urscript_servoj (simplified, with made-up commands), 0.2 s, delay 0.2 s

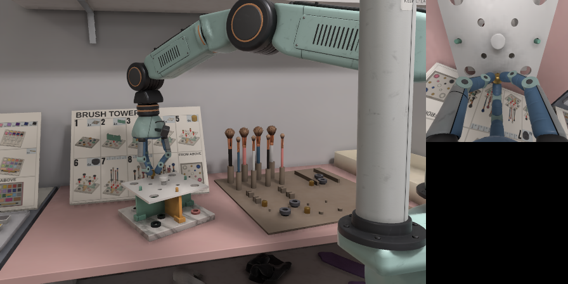R joints -41 65 43 -3 70 -43, 510 452 118, -3 -1 -100, 9 100 -2, 10, tips 0 -13 146, 12 7 146, -11 7 146. Torso joints 313. Base. Camera -365 461 369, 96 -20 -20, -21 -98 -2
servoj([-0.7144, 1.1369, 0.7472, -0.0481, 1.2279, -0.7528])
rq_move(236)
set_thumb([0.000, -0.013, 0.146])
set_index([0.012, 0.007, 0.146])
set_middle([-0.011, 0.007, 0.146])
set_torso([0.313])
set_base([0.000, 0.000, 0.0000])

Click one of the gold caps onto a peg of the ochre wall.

servoj([-0.7139, 1.1520, 0.7480, -0.0484, 1.2121, -0.7525])
rq_move(255)
set_thumb([0.000, -0.003, 0.141])
set_index([-0.001, 0.000, 0.138])
set_middle([0.002, 0.000, 0.139])
